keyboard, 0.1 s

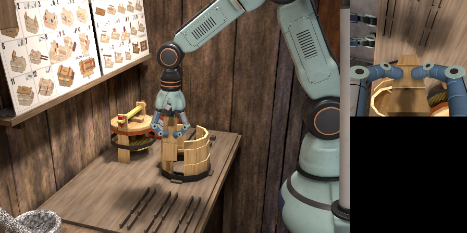R -17 452 1033, -2 100 -1, -83 -1 56, 17, tips 0 -19 131, 14 5 131, -14 7 132. Base. Camera 675, 0 35 94, 100 0 0

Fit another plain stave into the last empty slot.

> a5 r9 w14 e8 j1 x15
